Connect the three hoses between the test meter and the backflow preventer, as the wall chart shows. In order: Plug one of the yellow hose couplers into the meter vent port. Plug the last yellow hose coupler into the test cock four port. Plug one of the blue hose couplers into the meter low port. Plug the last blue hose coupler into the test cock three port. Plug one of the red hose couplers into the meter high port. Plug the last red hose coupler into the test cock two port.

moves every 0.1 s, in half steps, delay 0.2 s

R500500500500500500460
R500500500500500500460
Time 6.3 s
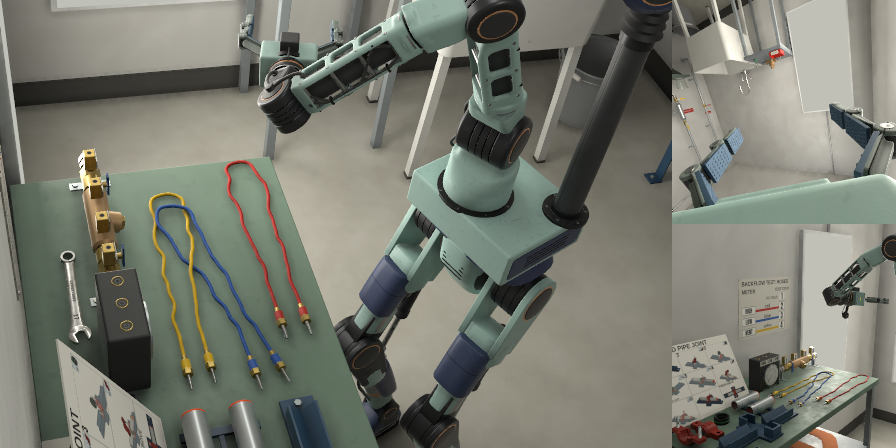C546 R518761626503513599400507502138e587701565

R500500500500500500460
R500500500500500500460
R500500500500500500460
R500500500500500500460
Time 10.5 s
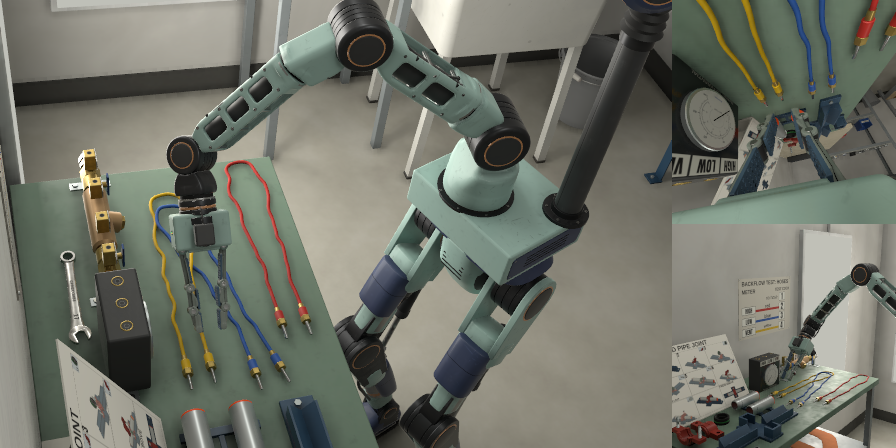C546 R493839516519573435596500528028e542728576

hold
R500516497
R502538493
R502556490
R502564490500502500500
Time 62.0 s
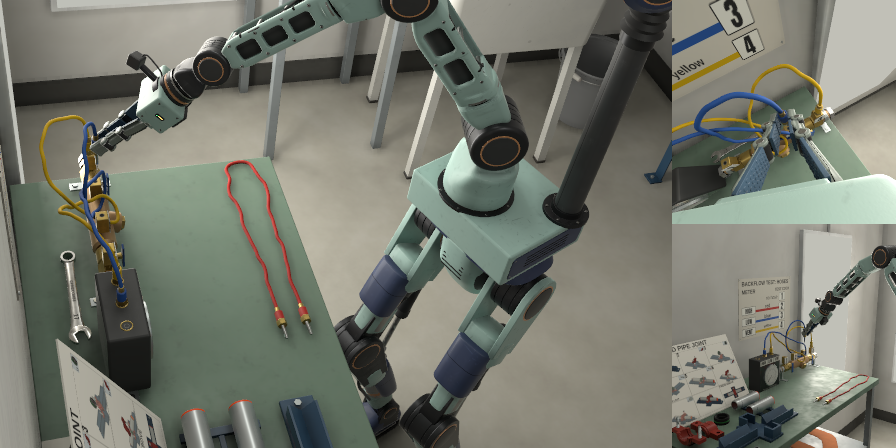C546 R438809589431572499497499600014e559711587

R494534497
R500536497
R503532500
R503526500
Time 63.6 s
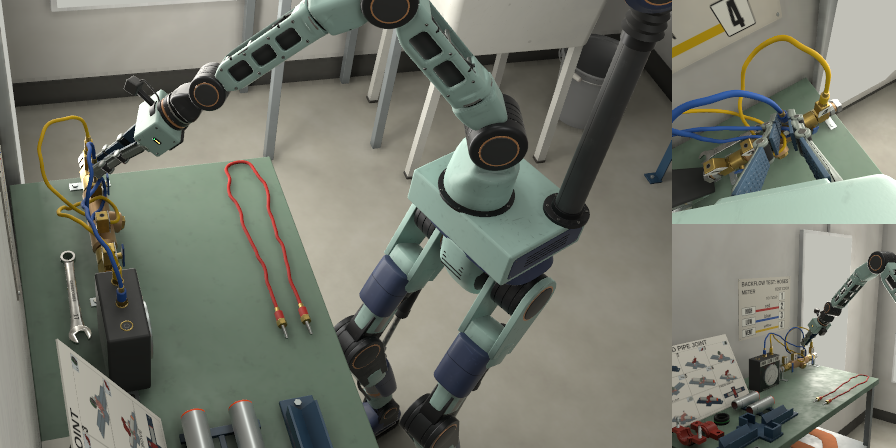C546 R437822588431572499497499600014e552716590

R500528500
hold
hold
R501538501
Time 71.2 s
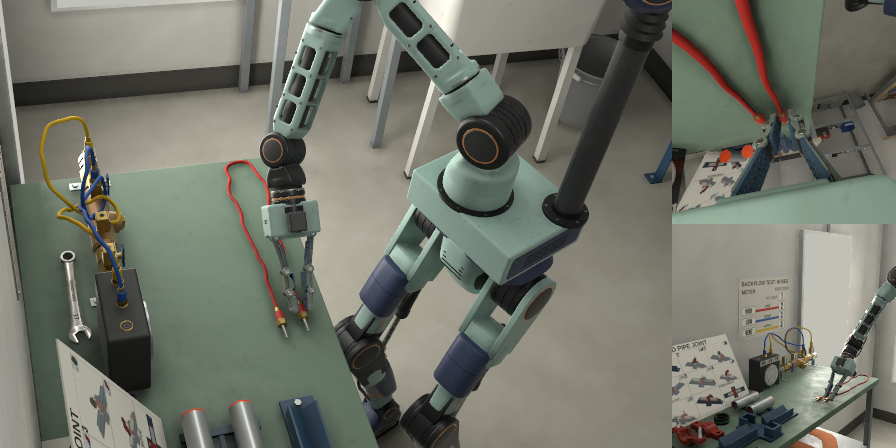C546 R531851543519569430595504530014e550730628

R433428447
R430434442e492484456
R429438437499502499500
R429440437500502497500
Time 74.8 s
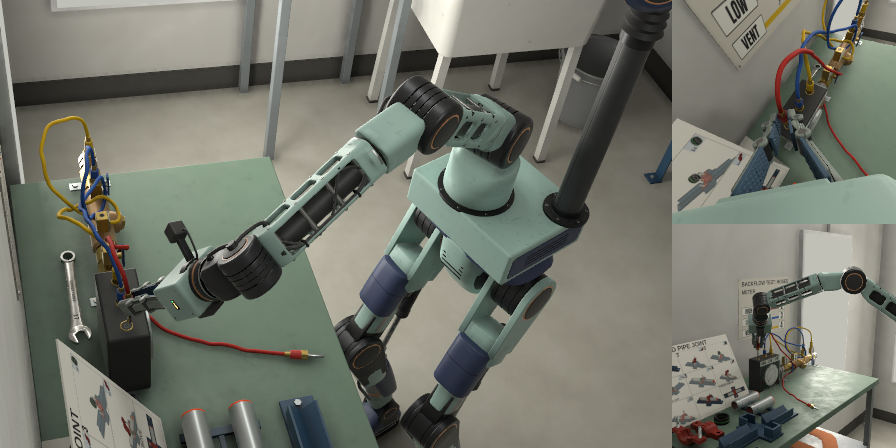C546 R465806496440573532547500588014e566731534

R500498500
hold
R500498500
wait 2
R500510500
R497520500499500499500
R494520503
R493514504
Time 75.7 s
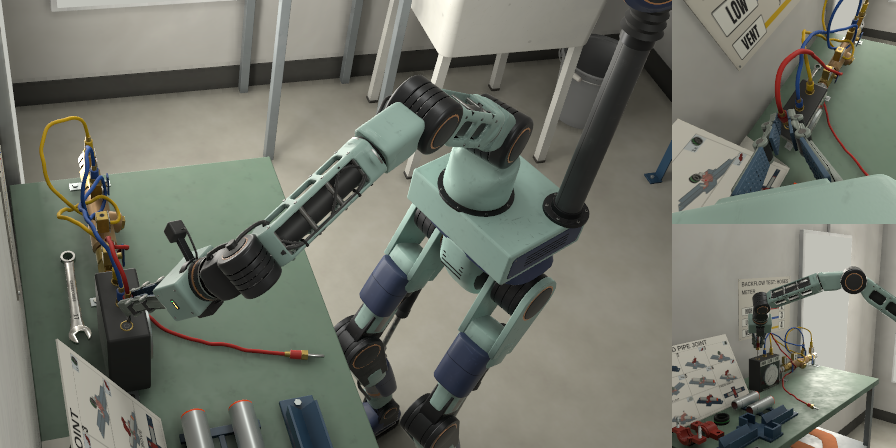C546 R464807496440573532547500588014e565732533

R497516503
R500518500
R501514499
hold
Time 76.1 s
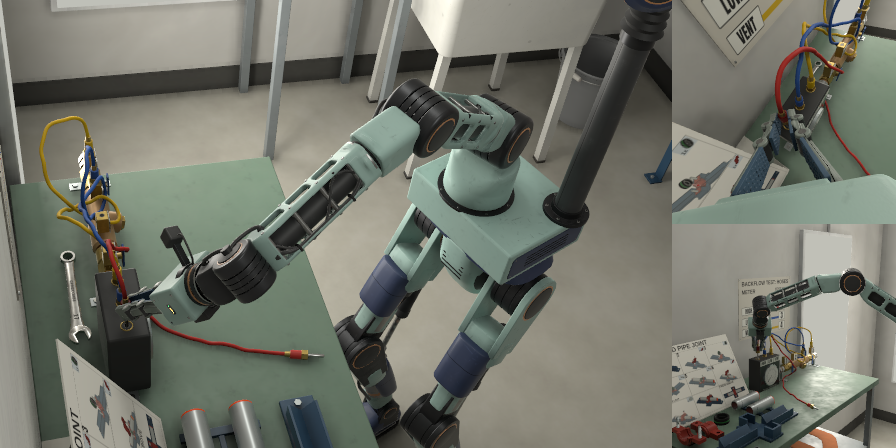C546 R463811497440574532547500588014e564734533

hold
R501518499
R501534499
R501548499
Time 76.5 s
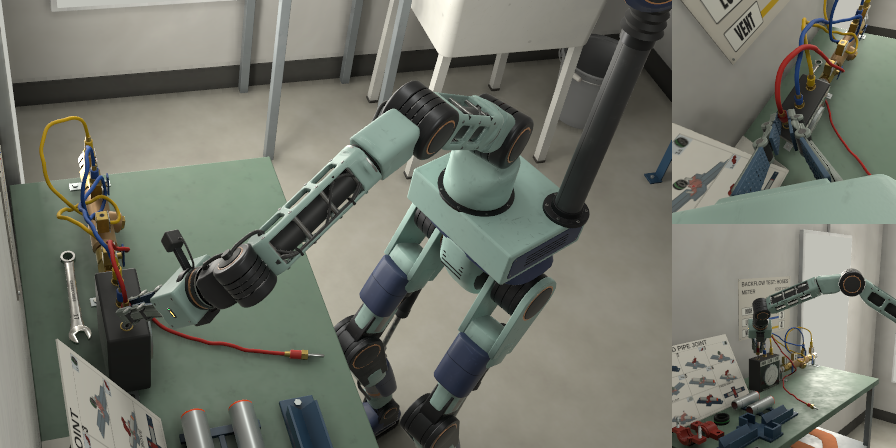C546 R464812497440573532547500588014e564734533

R501554499
R501568499
R500564500
R500564500
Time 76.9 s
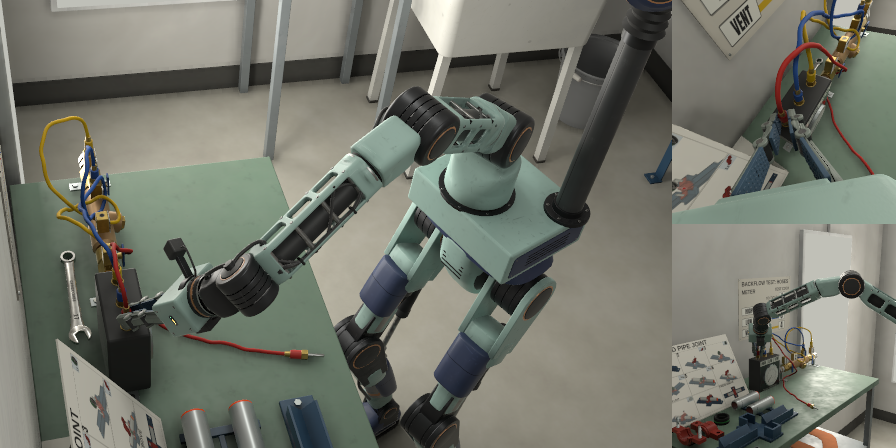C546 R464817497439572533548501588014e564736530

hold
hold
hold
R500526500
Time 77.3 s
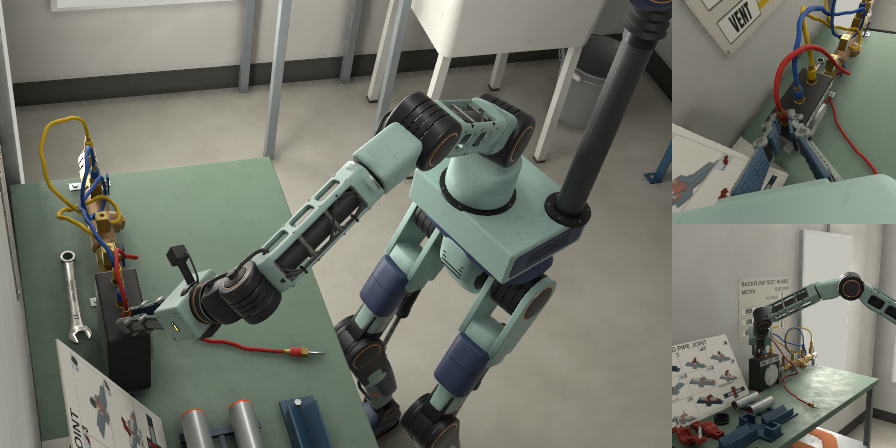C546 R464818497437570533547502588014e565737530

R500500500
R500494500
R500492500
hold
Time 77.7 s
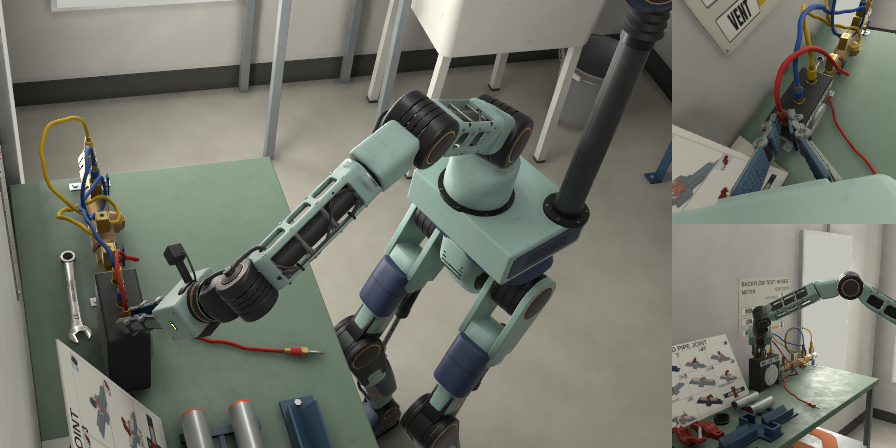C546 R463818497440573532547500588014e564736531

hold
hold
hold
hold
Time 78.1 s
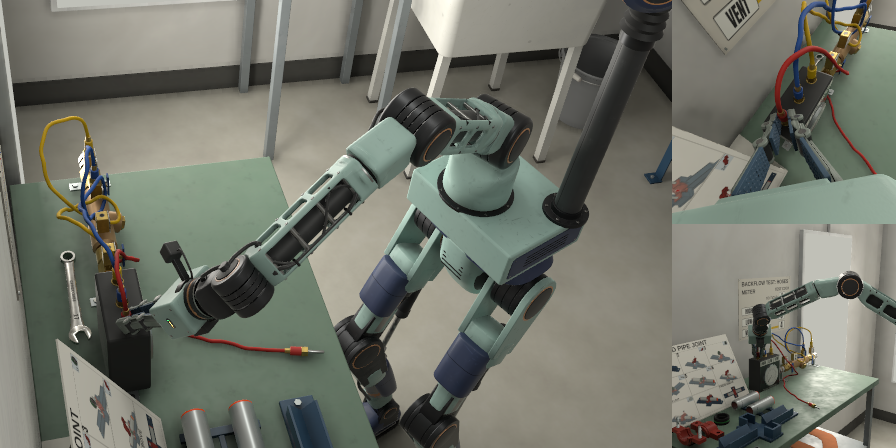C546 R463818497441574532547500588014e564736531

R500496500500500500520
R500500500
hold
hold
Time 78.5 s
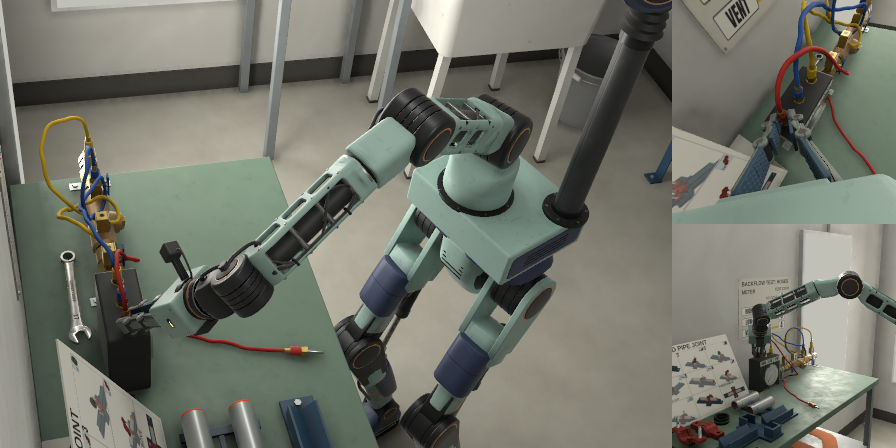C546 R463817497440574532547501588021e564736532

hold
hold
hold
hold
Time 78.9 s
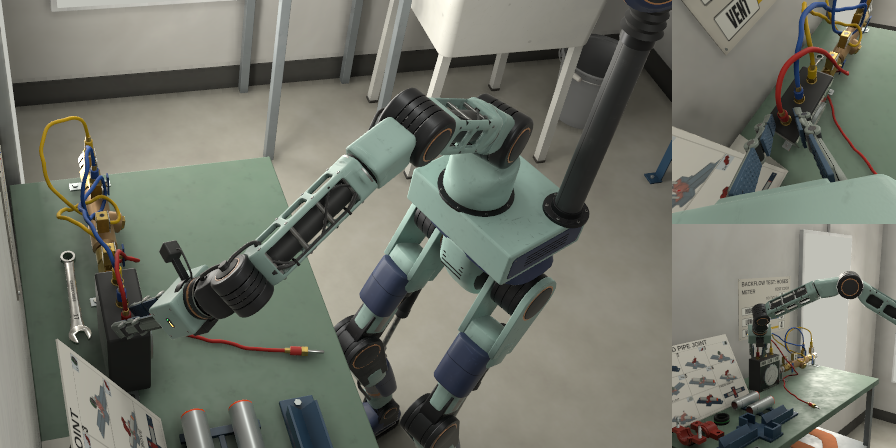C546 R463818497441574532547500588034e564736531

hold
hold
hold
hold
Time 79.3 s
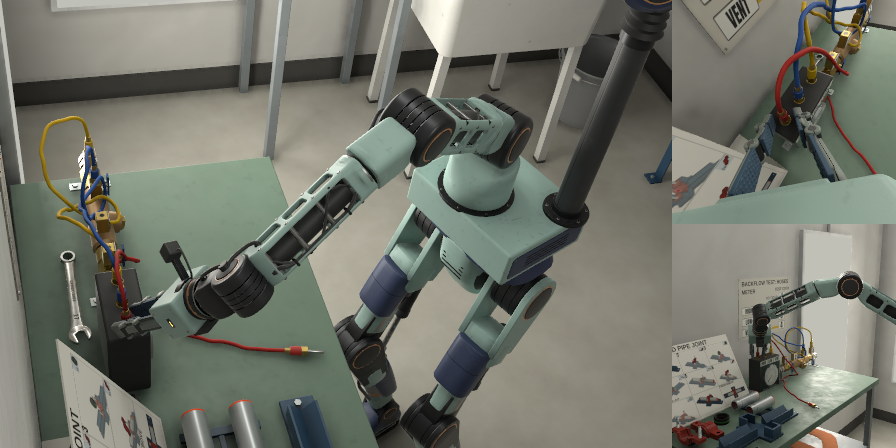C546 R463818497441574532547500588034e564736531

hold
hold
R522478488503500500500
R546460479507500496500
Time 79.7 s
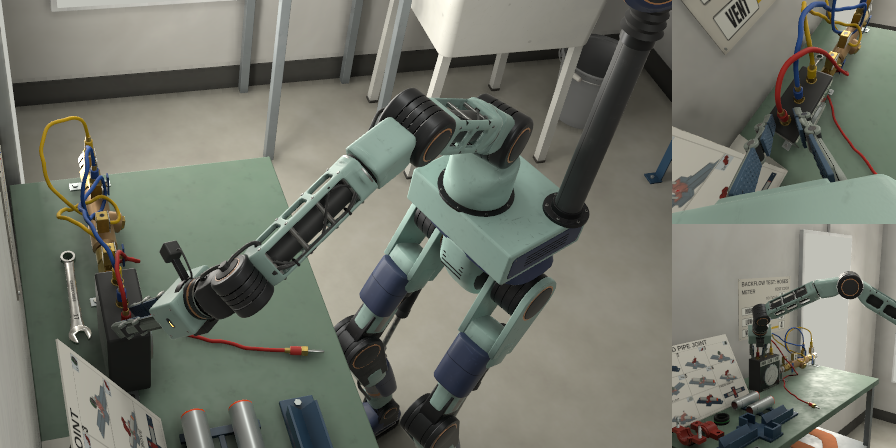C546 R463818497441574532547500588034e564736531

R575464493518504487500
R590486521525506477500
R595506538528508469500e506496500
R597516550530508465500
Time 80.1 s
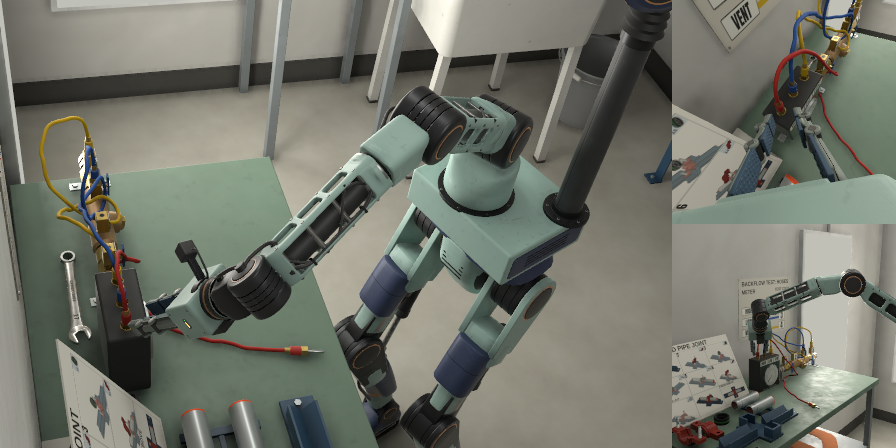C546 R475812495446574539548489587034e569733530

R597524552527508459500
R598530548525510453500
R596534543519510444500
R592540532514510438500
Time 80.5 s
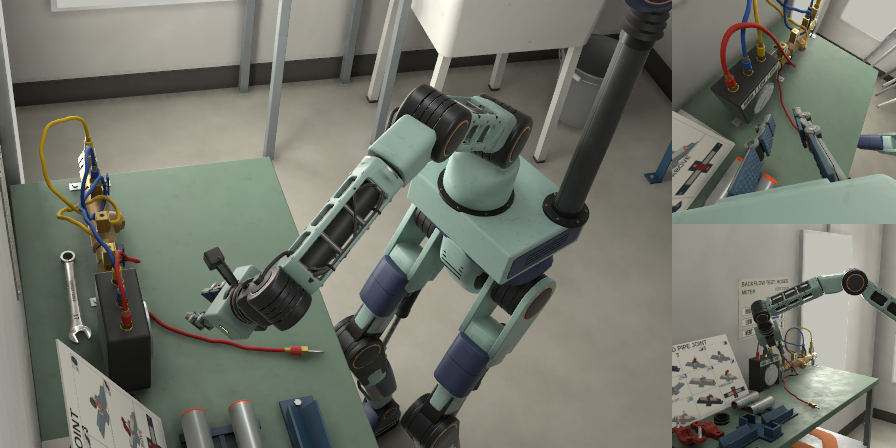C546 R496815505469576556545460580034e568733530

R585542522504510436500
R577544513494510435500
R568542509483510437500
R558544507476510441500
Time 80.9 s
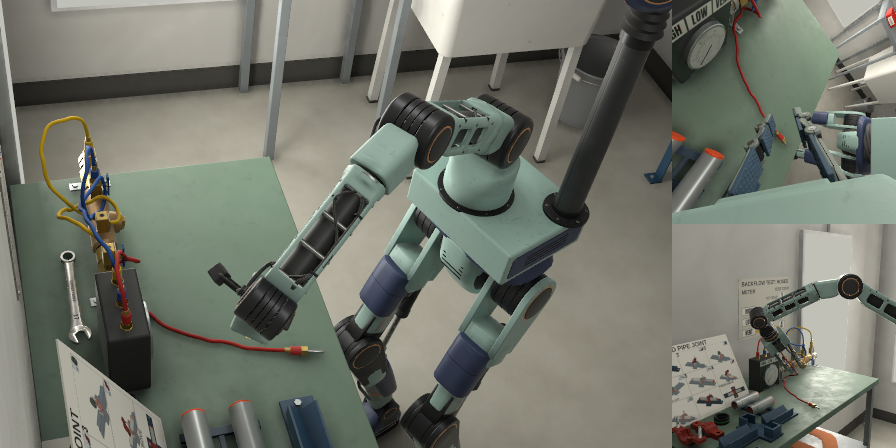C546 R515824511507578563527438574034e560739532

R546540506467510443500
R536540510461510449500
R519534518452510457500e437502579
R503530524448512464500
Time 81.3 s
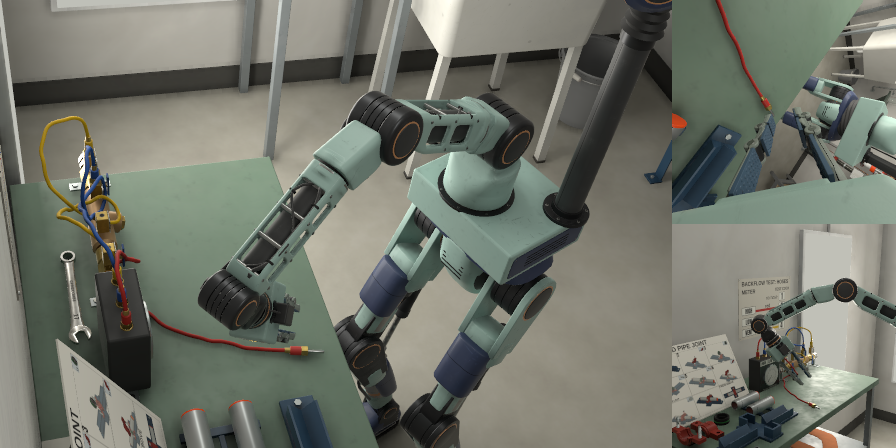C546 R527832512544577546506447584034e549743541

R487526528449512474500
R480528526451510482500
R485532516457508491500
R492536510466506496500
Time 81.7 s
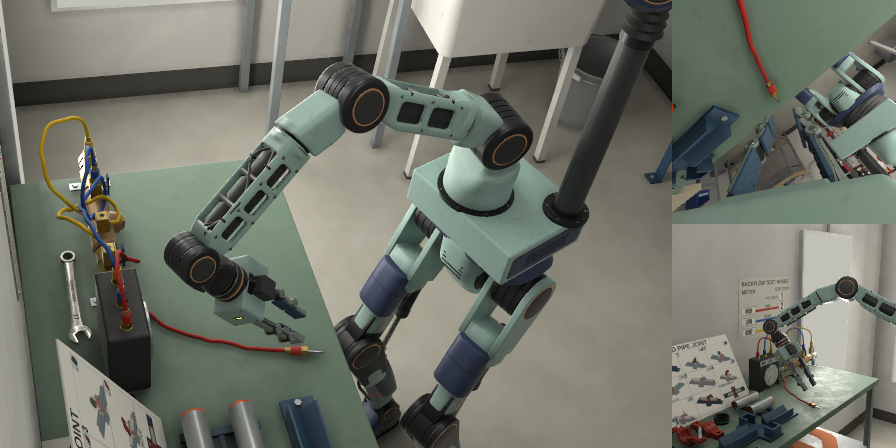C546 R527839517564575514503480598034e538743560

R497524503483504499500
hold
R500500500499500501500
hold
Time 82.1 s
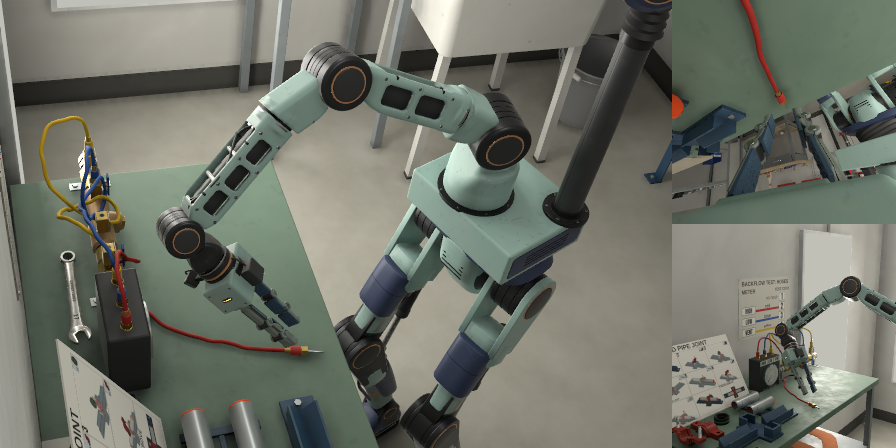C546 R526845519567574496506499600034e535743567

hold
R507522499501502499500
R514544501501504499500
R515554502
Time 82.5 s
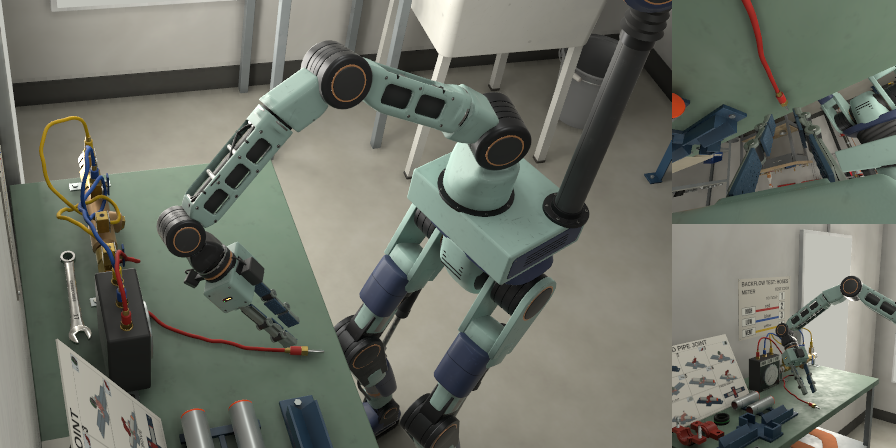C546 R526845519566575496506500600034e534744567

R510548502499502501500
R506538500
R503528500500502500500
hold
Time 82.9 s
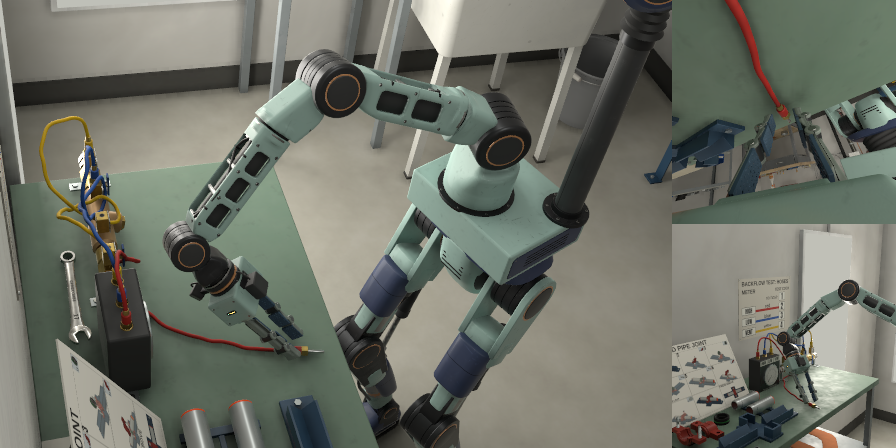C546 R529856519567574495508500600034e532748567

R500514500501500501490
R501514499501500501490
R500514500501500501490
R500514503501500501471
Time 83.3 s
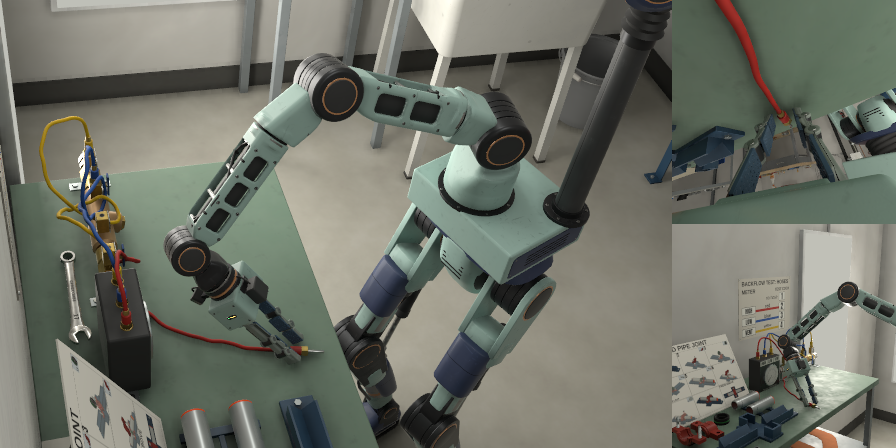C546 R529857519567574494508500600033e532749566

hold
hold
hold
hold
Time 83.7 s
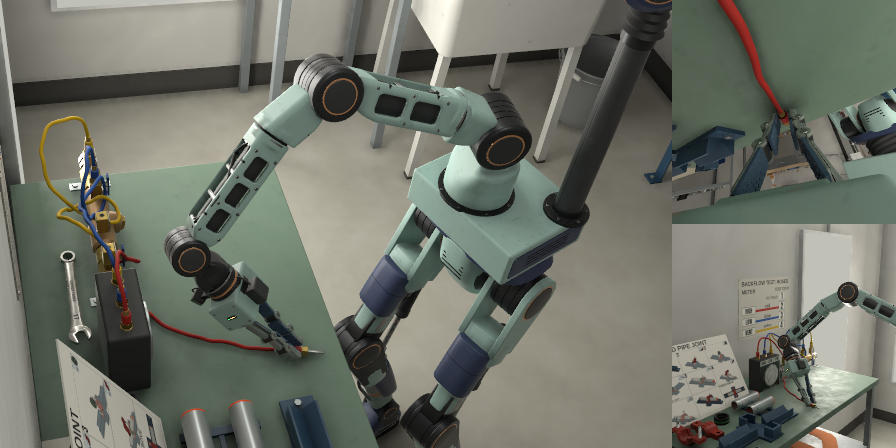C546 R529857519567574494508500600015e532749567

hold
hold
R500472500496502501500
R496434501490504501500
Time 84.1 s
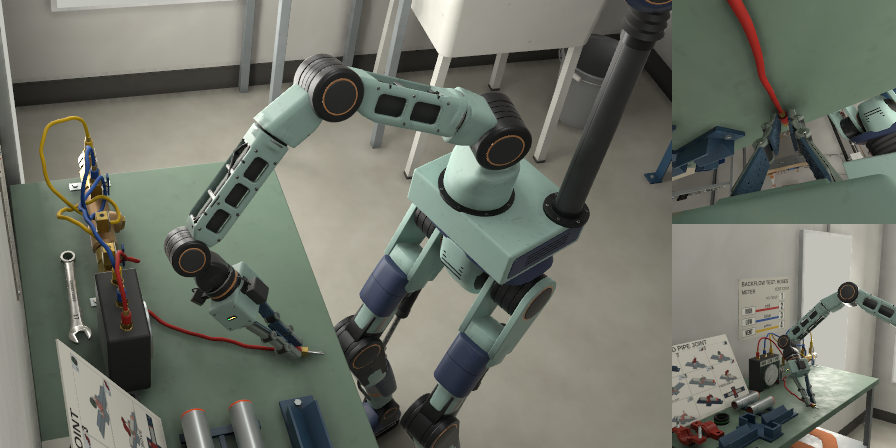C546 R529857519567574494508500600014e532749566

R478410517476506506500
R457416539464510511500
R439428555458514517500e520440614
R431436561456514524500e526450617
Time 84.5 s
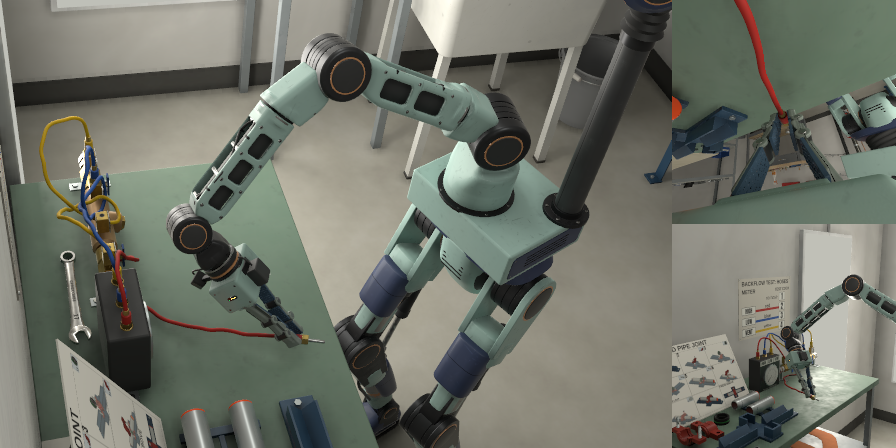C546 R526843522564575483512513598014e536736579

R431444563459514529500
R430448569460514534500
R430452572467514538500
R430456575471516543500
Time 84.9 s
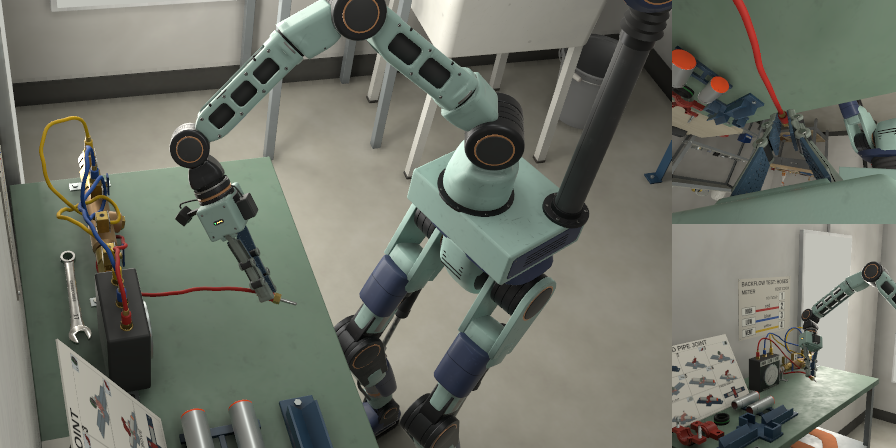C546 R512830535546576453516545588014e544725603

R431458576478516547500
R433460580484516550500
R433462580492514551500
R430464580498516554500
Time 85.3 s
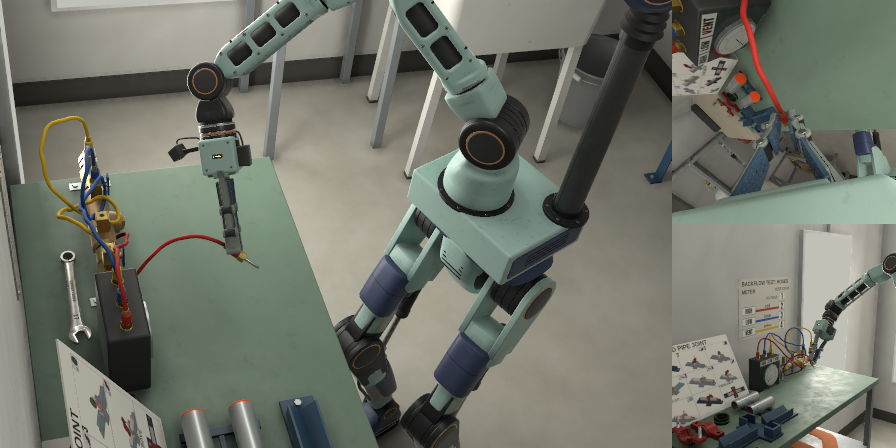C546 R497821551514574435506565575014e557717619

R425466572507516556500
R418466561514518557500e551478524
R409468543524518556500
R404474525530520551500
